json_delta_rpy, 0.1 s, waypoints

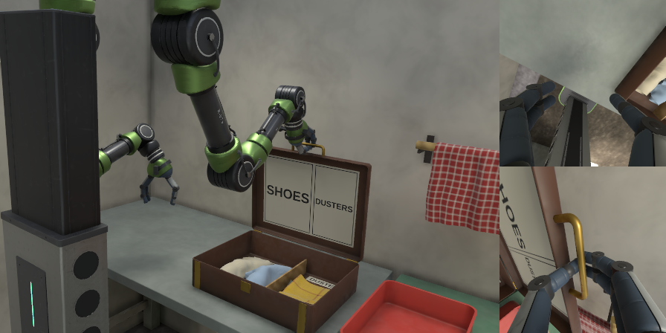R 716 -215 1267, 87 0 -49, 49 0 87, 0, tips 0 -7 145, 12 2 144, -12 2 145. L 403 205 1043, 0 0 -100, 42 -91 0, 80, tips 0 49 145, 12 -48 146, -12 -48 146. Base. Camera -631 -905 1532, 80 56 -23, 58 -81 5

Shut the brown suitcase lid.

{"right": {"position": {"x": -20.0, "y": -0.1, "z": 1.9}, "rotation": {"roll": 0.0, "pitch": 0.1, "yaw": 0.0}, "thumb": {"thumb_x": 0.0, "thumb_y": 10.8, "thumb_z": -5.7}, "index": {"index_x": 0.0, "index_y": -4.8, "index_z": -2.1}, "middle": {"middle_x": 0.0, "middle_y": -4.7, "middle_z": -2.5}}, "left": {"position": {"x": -0.2, "y": -0.4, "z": -0.1}, "rotation": {"roll": -0.3, "pitch": 0.1, "yaw": -0.5}, "grip": 0.64, "thumb": {"thumb_x": 0.0, "thumb_y": 0.7, "thumb_z": -0.1}, "index": {"index_x": 0.0, "index_y": -0.4, "index_z": 0.0}, "middle": {"middle_x": 0.0, "middle_y": -1.0, "middle_z": -0.1}}, "base": {"forward": -0.4, "left": 0.0, "turn_left": 0.0}}
